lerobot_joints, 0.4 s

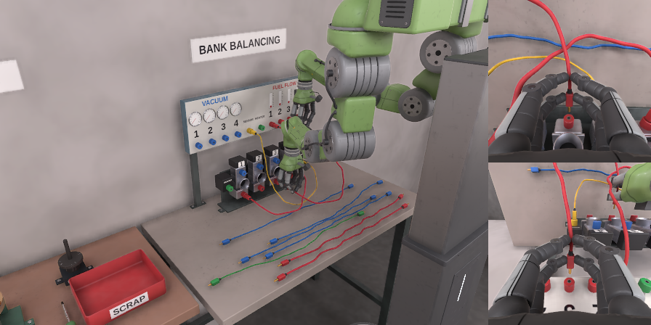R joints -3 17 61 31 54 -139 -35, 603 -170 1055, 0 0 -100, -3 100 0, 1, tips 19 -6 147, 18 12 148, -18 12 146, -18 -10 146. L joints -27 2 48 35 32 -103 -31, 497 -11 849, 0 0 -100, 0 100 0, 1, tips 19 8 148, 18 -9 148, -18 -11 146, -18 12 146. Torso joints 820. Base. Camera -445 889 1590, 73 -52 -43, -59 -81 -3
{"right_j1.pos": -3.1, "right_j2.pos": 16.6, "right_j3.pos": 61.1, "right_j4.pos": 31.1, "right_j5.pos": 53.5, "right_j6.pos": -139.5, "right_j7.pos": -35.2, "right_grip.pos": 1, "right_thumb_x.pos": 18.7, "right_thumb_y.pos": -5.5, "right_thumb_z.pos": 147.3, "right_index_x.pos": 18.4, "right_index_y.pos": 11.6, "right_index_z.pos": 148.2, "right_middle_x.pos": -18.4, "right_middle_y.pos": 12.4, "right_middle_z.pos": 146.2, "right_ring_x.pos": -18.4, "right_ring_y.pos": -10.2, "right_ring_z.pos": 145.7, "left_j1.pos": -26.6, "left_j2.pos": 2.4, "left_j3.pos": 48.2, "left_j4.pos": 35.4, "left_j5.pos": 32.3, "left_j6.pos": -103.4, "left_j7.pos": -30.8, "left_grip.pos": 1, "left_thumb_x.pos": 18.6, "left_thumb_y.pos": 7.9, "left_thumb_z.pos": 147.7, "left_index_x.pos": 18.4, "left_index_y.pos": -9.0, "left_index_z.pos": 147.7, "left_middle_x.pos": -18.4, "left_middle_y.pos": -11.1, "left_middle_z.pos": 146.0, "left_ring_x.pos": -18.4, "left_ring_y.pos": 11.6, "left_ring_z.pos": 146.1, "t1.pos": 820.1, "forward.pos": 0.0, "left.pos": 0.0, "turn_left.pos": 0.0}

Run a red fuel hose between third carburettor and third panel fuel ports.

{"right_j1.pos": -2.7, "right_j2.pos": 23.3, "right_j3.pos": 54.9, "right_j4.pos": 29.2, "right_j5.pos": 51.8, "right_j6.pos": -137.0, "right_j7.pos": -38.8, "right_grip.pos": 0, "right_thumb_x.pos": 18.3, "right_thumb_y.pos": 24.4, "right_thumb_z.pos": 128.2, "right_index_x.pos": 18.4, "right_index_y.pos": -30.8, "right_index_z.pos": 119.0, "right_middle_x.pos": -18.4, "right_middle_y.pos": -27.0, "right_middle_z.pos": 121.4, "right_ring_x.pos": -18.4, "right_ring_y.pos": 27.3, "right_ring_z.pos": 121.1, "left_j1.pos": -25.6, "left_j2.pos": 8.8, "left_j3.pos": 43.7, "left_j4.pos": 31.8, "left_j5.pos": 31.3, "left_j6.pos": -101.6, "left_j7.pos": -33.0, "left_grip.pos": 0, "left_thumb_x.pos": 18.5, "left_thumb_y.pos": -22.8, "left_thumb_z.pos": 128.0, "left_index_x.pos": 18.4, "left_index_y.pos": 32.7, "left_index_z.pos": 118.1, "left_middle_x.pos": -18.4, "left_middle_y.pos": 26.6, "left_middle_z.pos": 120.9, "left_ring_x.pos": -18.4, "left_ring_y.pos": -26.6, "left_ring_z.pos": 121.5, "t1.pos": 820.1, "forward.pos": -0.2, "left.pos": 0.0, "turn_left.pos": 0.0}
